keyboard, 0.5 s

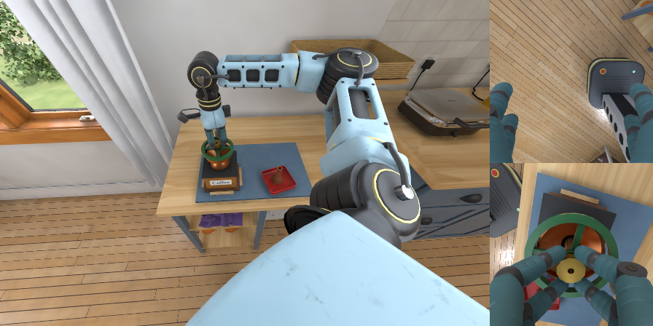R -92 384 415, 0 100 0, -34 0 94, 8, tips 19 -13 131, 19 11 132, -19 10 131, -19 -11 132. L -457 331 -153, 0 100 0, 70 0 72, 112, tips 19 66 131, 19 -66 131, -19 -66 131, -19 66 131. Base. Head -46 50. Camera 1376, 0 76 65, 100 0 0

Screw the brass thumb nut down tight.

R> a1 f1 e28 x8 thumb 0 11 -5 index 0 -14 -8 middle 0 -15 -8 ring 0 14 -8
